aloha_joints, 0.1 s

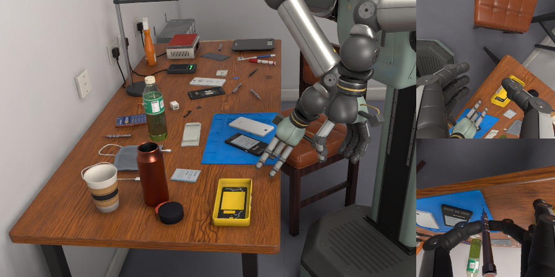R joints 113 -21 -126 101 -77 9 155, 451 -18 51, 31 -45 -84, 69 71 -13, 5, tips 0 -13 129, 23 81 144, 0 10 131, -23 81 144. L joints 139 55 -126 125 -76 15 -26, 472 291 216, 18 0 -98, 98 -2 18, 52, tips 0 36 145, 23 -34 146, 0 -34 146, -23 -34 146. Torso joints 629. Base. Camera 1056 971 770, -33 -80 -49, -90 42 -8
[2.429, 0.961, -2.200, 2.186, -1.319, 0.264, -0.446, 0.42, 0.000, 0.036, 0.145, 0.023, -0.034, 0.146, 0.000, -0.034, 0.146, -0.023, -0.034, 0.146, 1.971, -0.358, -2.193, 1.756, -1.348, 0.159, 2.711, 0.04, 0.000, -0.013, 0.129, 0.023, 0.081, 0.144, 0.000, 0.010, 0.131, -0.023, 0.081, 0.144, 0.629, 0.000, 0.000, 0.000]

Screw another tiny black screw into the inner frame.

[2.429, 0.960, -2.200, 2.187, -1.319, 0.264, -0.446, 0.41, 0.000, 0.036, 0.145, 0.023, -0.034, 0.146, 0.000, -0.034, 0.147, -0.023, -0.034, 0.147, 1.970, -0.358, -2.191, 1.761, -1.348, 0.156, 2.716, 0.00, 0.000, 0.009, 0.112, 0.023, 0.082, 0.144, 0.000, -0.024, 0.098, -0.023, 0.082, 0.144, 0.629, 0.000, 0.000, 0.000]
